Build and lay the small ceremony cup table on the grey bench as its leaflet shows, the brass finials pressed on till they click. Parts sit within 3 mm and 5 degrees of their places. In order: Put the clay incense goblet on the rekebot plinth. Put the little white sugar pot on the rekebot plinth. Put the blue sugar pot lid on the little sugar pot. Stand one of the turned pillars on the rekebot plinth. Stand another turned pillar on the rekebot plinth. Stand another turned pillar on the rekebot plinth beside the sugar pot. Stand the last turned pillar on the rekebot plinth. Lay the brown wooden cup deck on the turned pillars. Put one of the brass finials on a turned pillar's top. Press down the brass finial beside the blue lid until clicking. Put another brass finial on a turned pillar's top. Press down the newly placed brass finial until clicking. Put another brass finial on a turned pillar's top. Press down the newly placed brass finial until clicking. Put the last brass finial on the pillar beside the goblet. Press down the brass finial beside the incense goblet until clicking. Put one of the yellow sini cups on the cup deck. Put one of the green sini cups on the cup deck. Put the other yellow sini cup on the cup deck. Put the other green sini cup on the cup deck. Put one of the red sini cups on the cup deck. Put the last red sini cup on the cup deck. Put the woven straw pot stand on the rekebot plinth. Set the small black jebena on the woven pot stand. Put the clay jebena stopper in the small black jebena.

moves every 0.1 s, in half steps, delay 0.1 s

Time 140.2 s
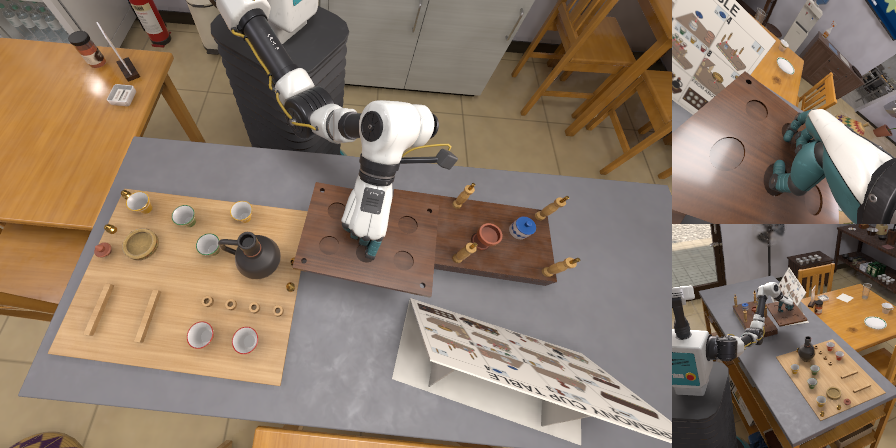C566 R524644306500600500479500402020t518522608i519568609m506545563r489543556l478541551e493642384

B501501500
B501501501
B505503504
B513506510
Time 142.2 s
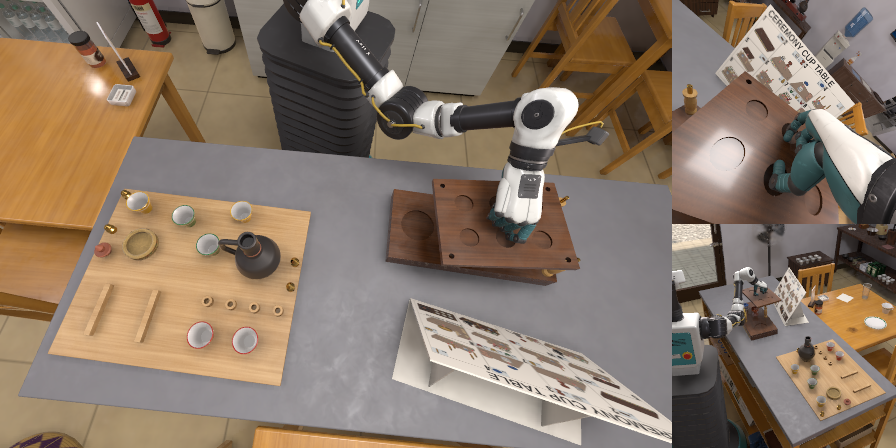C566 R592644315500600500496500400020t518522608i519568609m506545563r489543556l478541551e547641386

hold
hold
hold
hold
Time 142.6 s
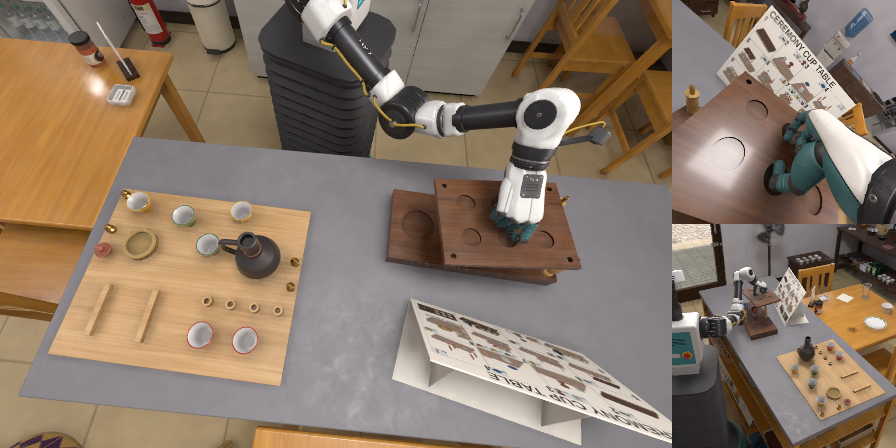C566 R592644315500600500496500400020t518522608i519568609m506545563r489543556l478541551e547642386

R520494512500502500500
R543496522500504500500
R573504533500508500500
R587516538500510500500
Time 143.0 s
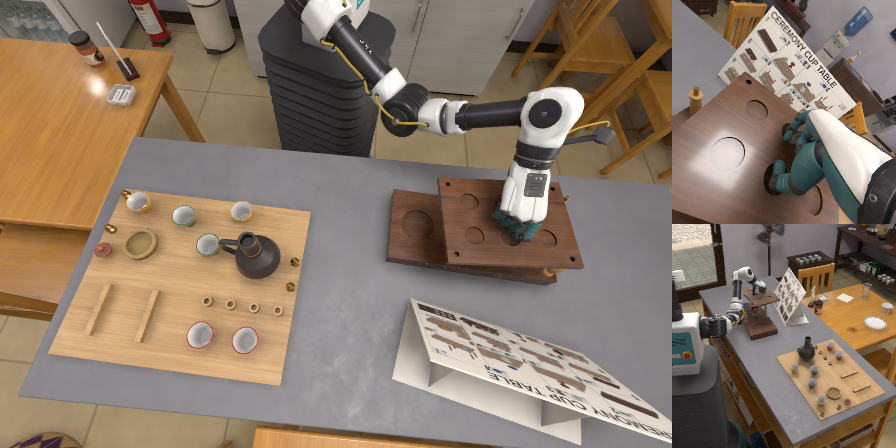C566 R598644317500600500495500400020t518522608i519568609m506545563r489543556l478541551e552638389

R591532540499510498500
R580544536497508500500
R551548525499506498500
R525540516
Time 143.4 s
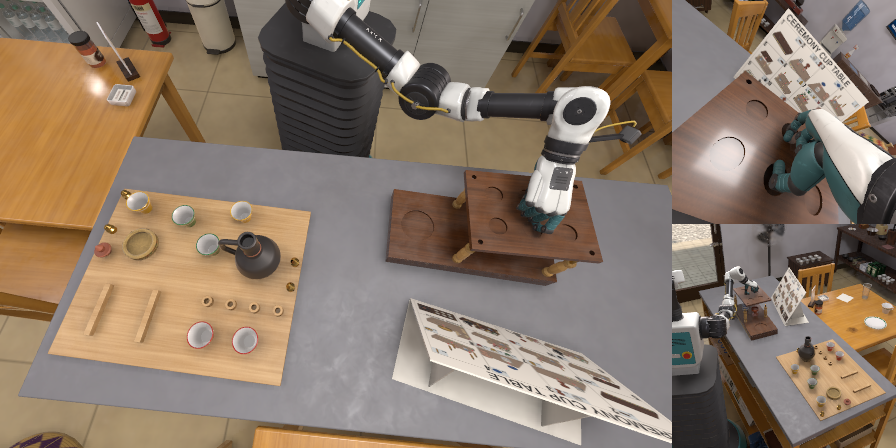C566 R615652323499600500488500401020t518522608i519568609m506545563r489543556l478541551e560633397

R505522506
hold
hold
hold
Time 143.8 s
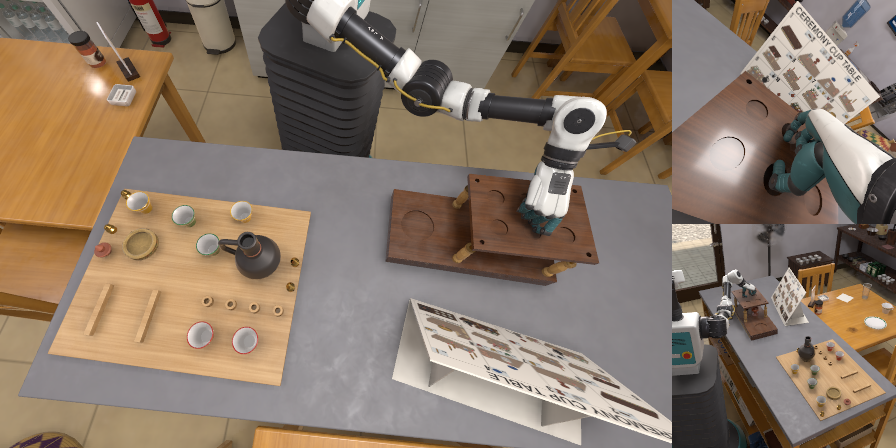C566 R616657324500600500487500401020t518522608i519568609m506545563r489543556l478541551e560634397

R497502503498504501500
R494510502498506501500
R494516502
R495514504
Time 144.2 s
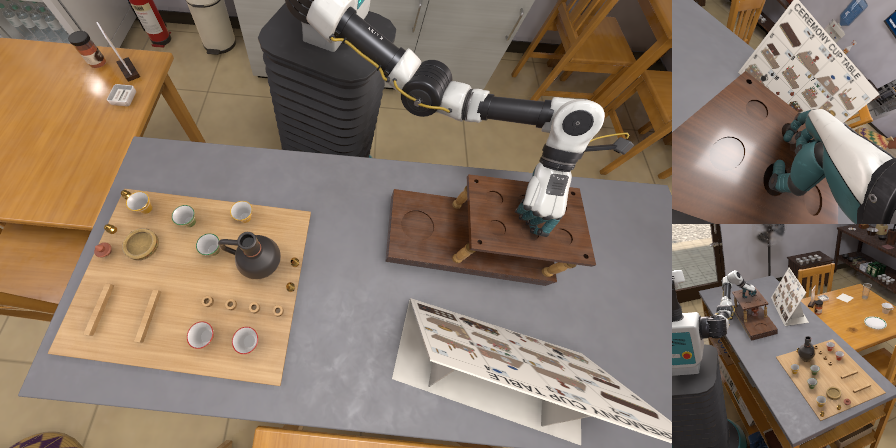C566 R616659324500600500485500401020t518522608i519568609m506545563r489543556l478541551e559635397

R497506503
hold
R498494504
hold
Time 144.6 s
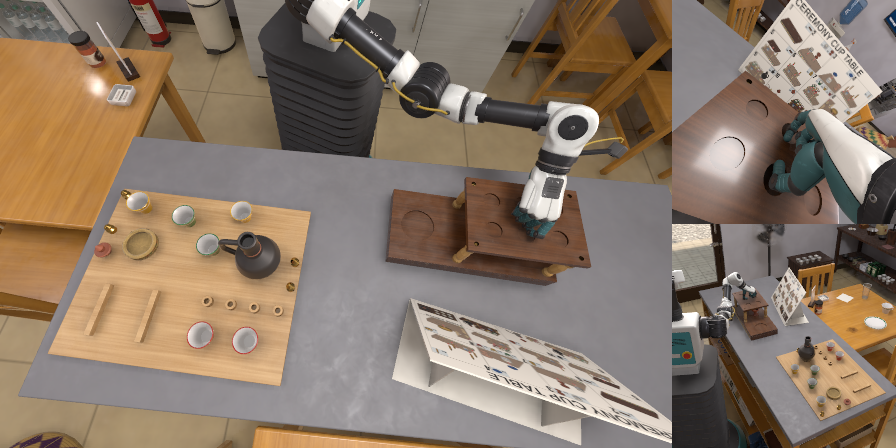C566 R616661324500600500485500401020t518522608i519568609m506545563r489543556l478541551e559636398

hold
R498502504
R498510504
R498518504
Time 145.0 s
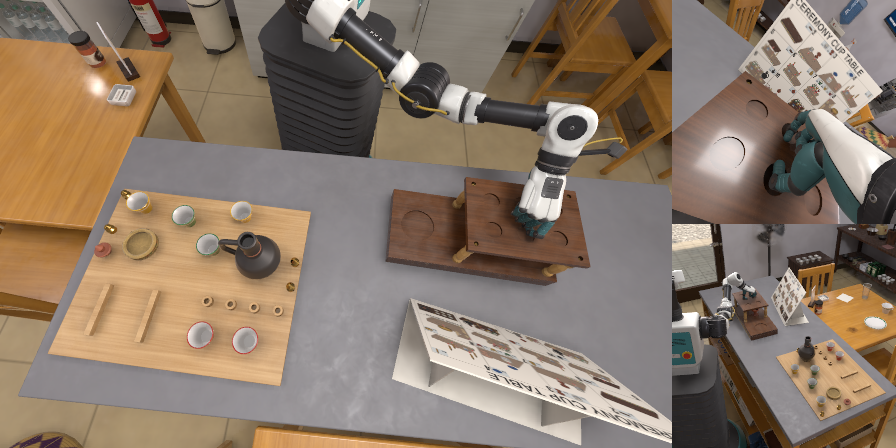C566 R616663324500600500485500401020t518522608i519568609m506545563r489543556l478541551e559637398

R500516503
R500508503
hold
hold
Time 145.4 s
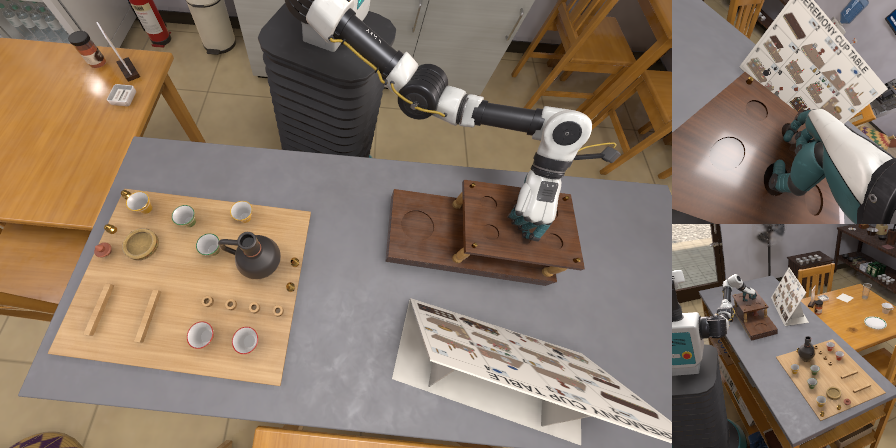C566 R616665324500600500485500401020t518522608i519569609m506545563r489543556l478541551e559637398

R497500503t501514495i501485493
Rt500505498i500495498
Rt500499500i500501500
Rt500496500i500503500
Rt498494501i500505500
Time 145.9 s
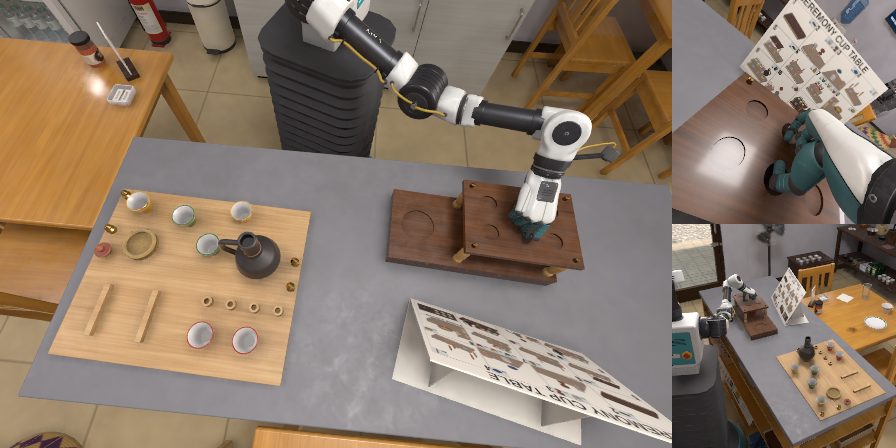C566 R616665324500600500485500401020t518522607i519569609m506545563r489543556l478541551e558638398

R500498503t498492502i498512499m500499505r500499502l501499504
Rt499496500i498509499m500500506r500498506l500499503
Rt499498499i498505499m500500506r500499504l501498506
R498494504t499500498i499500499m500500506l500499503
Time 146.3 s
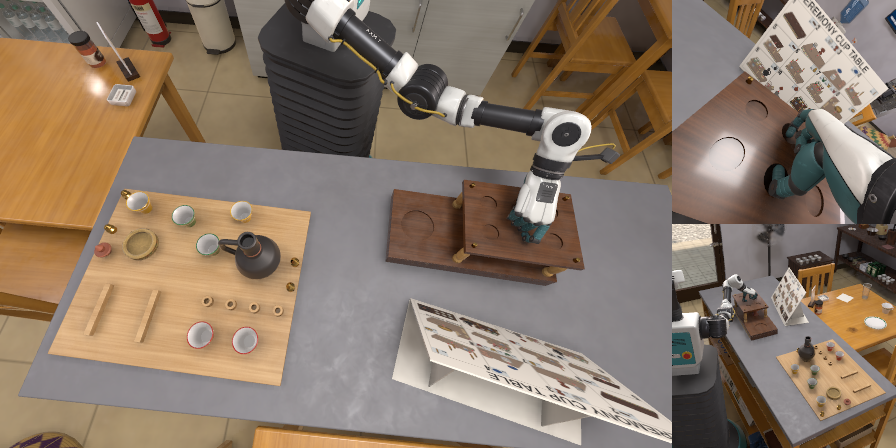C566 R616665324500600500485500401032t516515608i517580608m506544568r490541560l478540554e559637398

R498476504t500500499i499499500m500499505r500500502l500500503
R494456502l501500502
R476442496500502500500i500499500m500500502r500500502l501500502
R454440488r500500502
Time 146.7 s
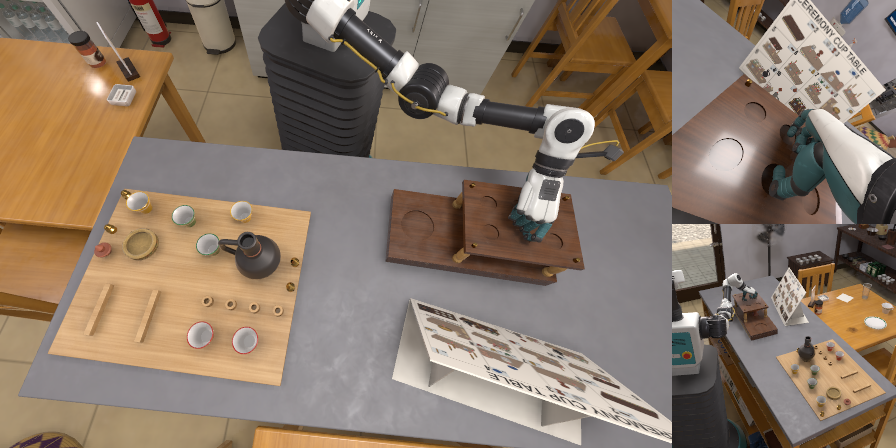C566 R615659324500600500485500401031t516515607i516579608m506543574r490541563l479539558e559636397

R431438478500502500500r500500502l500500501
R417438474500502500500l500500501
R411442472500504500500r500500502
R414450477
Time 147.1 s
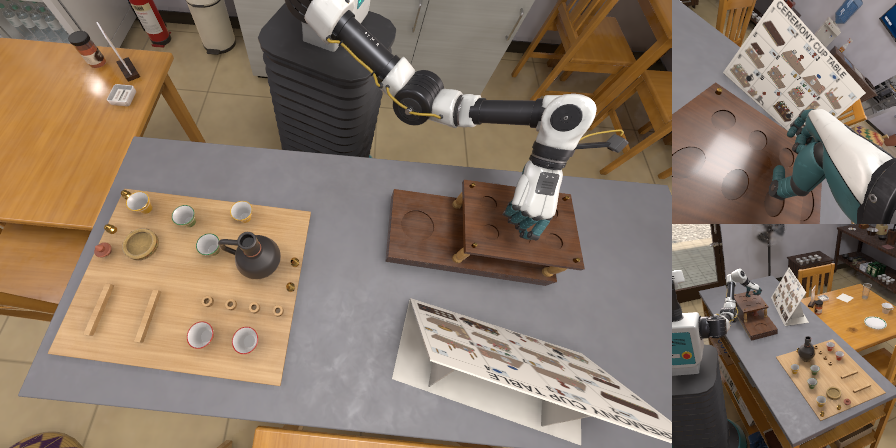C566 R602649319500600500483500401031t516515607i516578608m506544574r490541565l478539559e553640391

R431460481r500499501
R452472488
R472482494
R487490500500502500500
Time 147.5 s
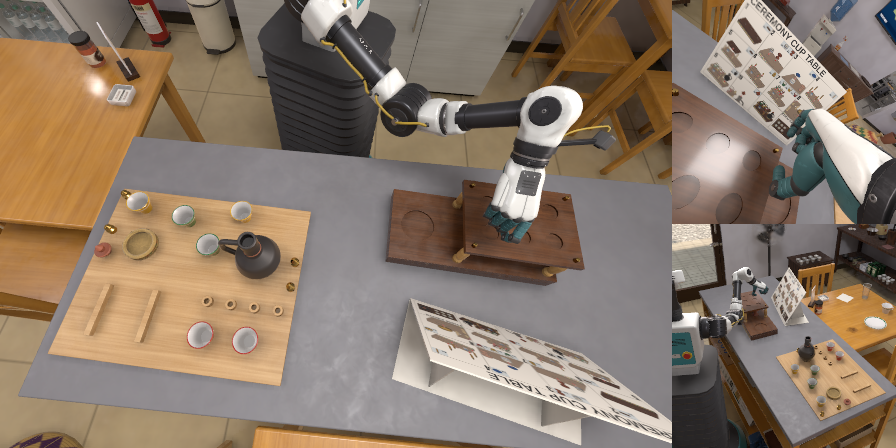C566 R590643315500600500482500402031t516515607i516578608m506544574r490540566l478539559e548641386

R497496503
hold
R500496503
hold
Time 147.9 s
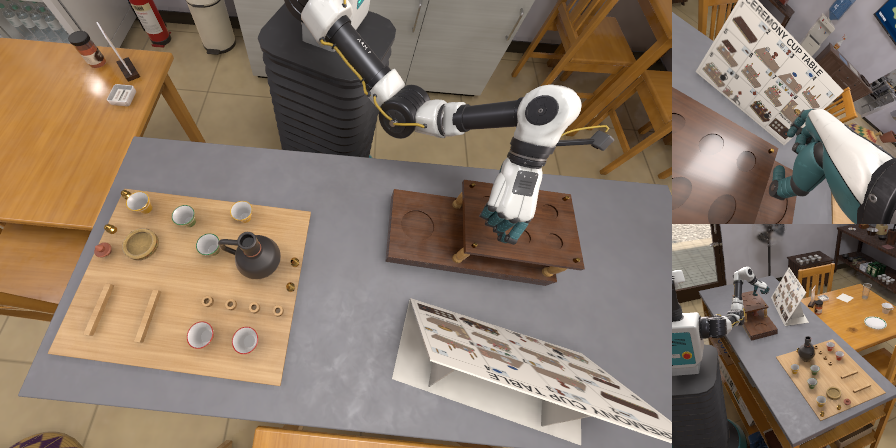C566 R589643315500600500481500402031t516515607i516578608m506544574r490540566l478539559e548641386

hold
Rt501499503i500503505m500500504
Rt503492512i501512514m499502521
Rt499483516i502523516m499523542
Rt498478512i504523509m500555544
Rt499482504i506509503m501553527
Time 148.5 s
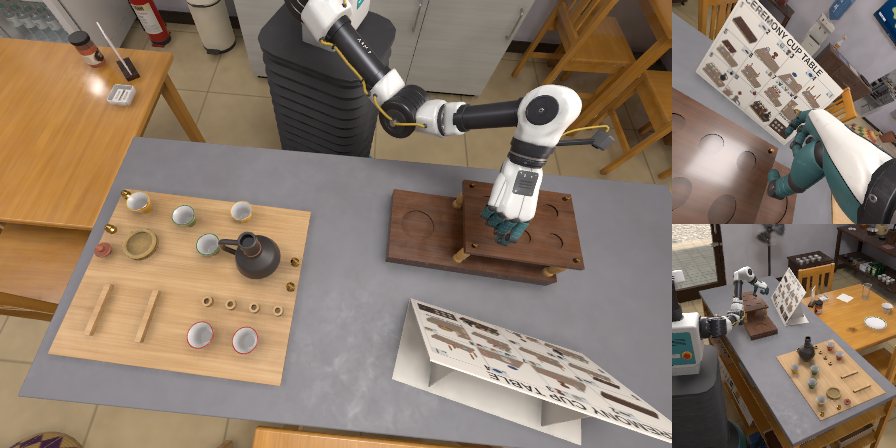C566 R589643315500600500481500402072t516498624i518603624m505567618r490540566l478539559e548641386

Rt500490500i506503500m501535507
Rt500496499m501516500
hold
hold
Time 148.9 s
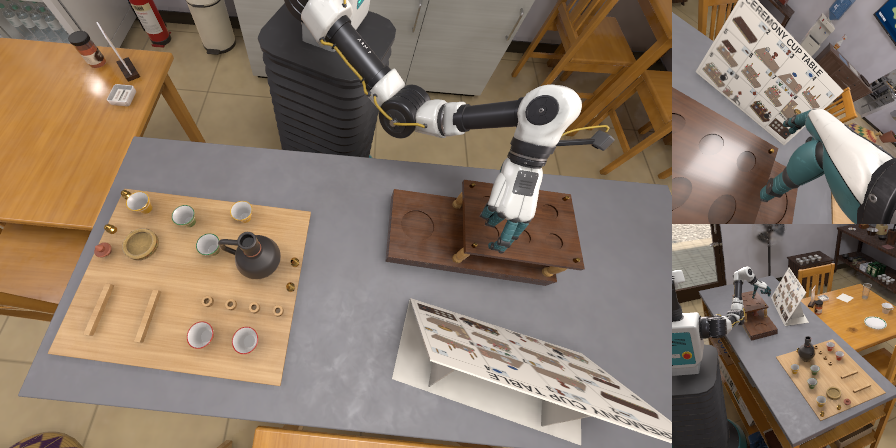C566 R589643315500600500481500402096t516488623i524605625m506605626r490540566l478539559e548641386

B500500497
B500500493
B500500493
hold
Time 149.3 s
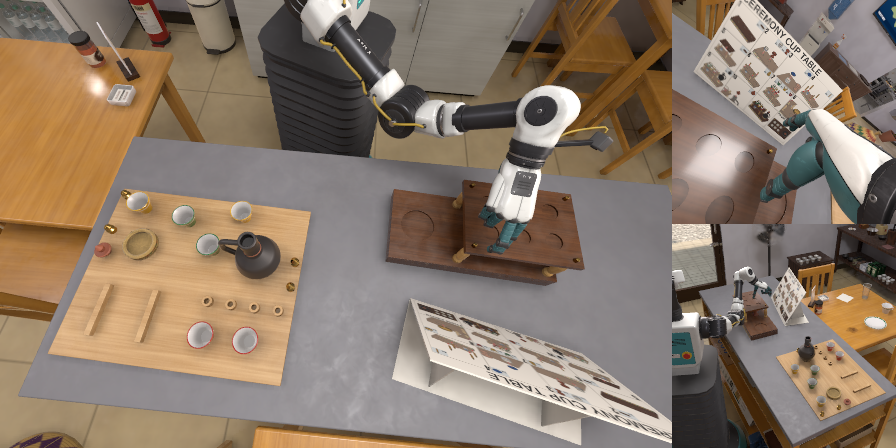C566 R587643314500600500480500402096t516488623i524605625m506606626r490540566l478539559e546641385

B500500498
B500500497
B500500495
B500500493
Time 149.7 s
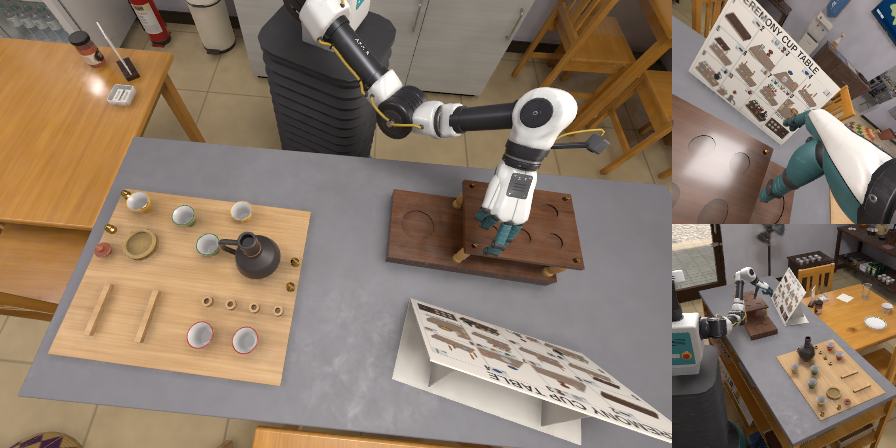C566 R586643313500600500479500402096t516488623i524605625m506606626r490540566l478539559e546641385

B500500491
B500500489
B500500488
B500500487
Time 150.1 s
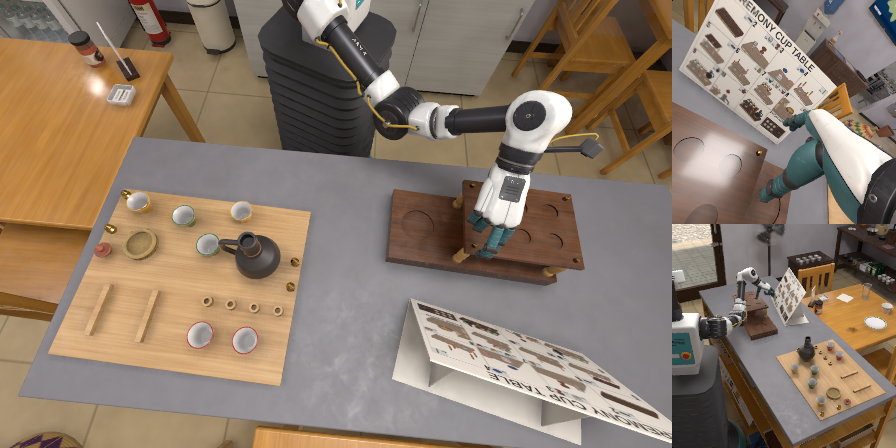C566 R581643311500600500477500403096t516488623i524605625m506606626r490540566l478539559e543641384

B500500486
B500500485
B500500484
B500500483
